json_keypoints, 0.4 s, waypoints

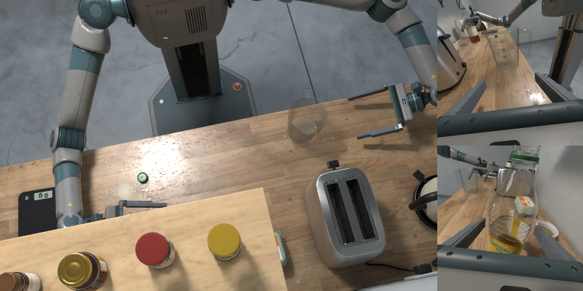R 722 -178 116, 12 92 -37, 99 -13 0, 128. L 474 496 55, -8 -92 -37, -100 9 0, 128. Camera 976 14 1409, -35 1 -94, 19 98 -6
{"right": {"points": [707.5, -288.6, 159.7, 648.5, -168.2, 116.1, 795.2, -187.4, 115.8]}, "left": {"points": [484.0, 606.6, 99.9, 400.4, 502.1, 55.3, 547.9, 489.2, 55.1]}}

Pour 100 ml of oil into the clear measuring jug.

{"right": {"points": [708.1, -288.0, 159.8, 674.2, -171.0, 116.0, 770.6, -183.6, 115.7]}, "left": {"points": [484.1, 606.5, 100.0, 400.6, 502.1, 55.4, 548.0, 489.1, 55.1]}}
